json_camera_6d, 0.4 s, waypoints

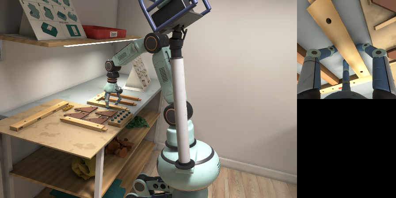R -240 38 1491, -11 95 30, -96 -3 -28, 48, tips 0 -31 146, 32 17 147, -26 13 146. Base. Camera 534, 12 -95 -31
{"arm": {"position": [-0.240, 0.038, 1.491], "rotation": [0.253, 0.319, -0.914, -0.961, -0.029, -0.276], "gripper": 0.048, "thumb": [0.000, -0.031, 0.146], "index": [0.032, 0.017, 0.147], "middle": [-0.026, 0.013, 0.146]}, "base": [0.000, 0.000, 0.000]}

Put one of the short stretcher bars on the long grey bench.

{"arm": {"position": [-0.241, 0.038, 1.491], "rotation": [0.252, 0.320, -0.913, -0.961, -0.029, -0.275], "gripper": 0.058, "thumb": [0.000, -0.036, 0.146], "index": [0.037, 0.020, 0.147], "middle": [-0.032, 0.016, 0.146]}, "base": [0.000, 0.000, 0.000]}
